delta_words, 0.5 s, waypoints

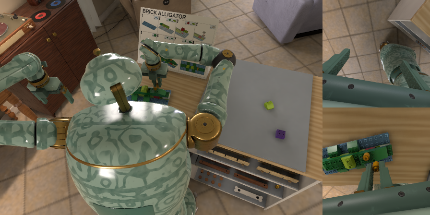R -98 746 651, 1 100 0, 97 -1 -24, 14. L -512 661 523, 0 100 0, 100 0 -5, 110. Base. Camera 857, -9 82 56, 99 11 0

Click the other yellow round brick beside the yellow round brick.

R left 24 down 28 near 4 tipaway 0 close 14 L right 0 tipaway 0 B500500500
